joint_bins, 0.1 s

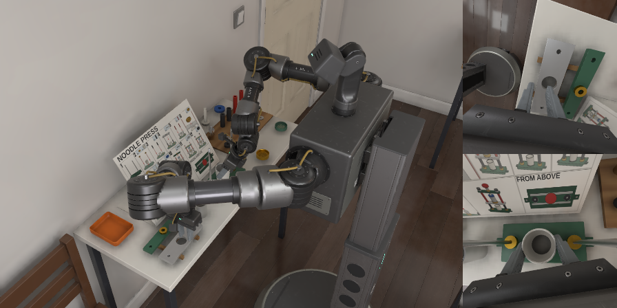R joints 93 -2 -122 111 -64 -37 11, 483 -25 68, 47 9 -88, 19 -98 0, 56. L joints 96 45 -123 121 -63 -10 75, 417 310 70, 0 0 -100, 100 4 0, 24. Torso joints 745. Base. Camera -260 1092 1322, 40 -64 -66, -85 -53 -1

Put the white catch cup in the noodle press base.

127 129 128 126 130 128 125 102 128 128 128 128 128 128 128 57 128 128 128 128
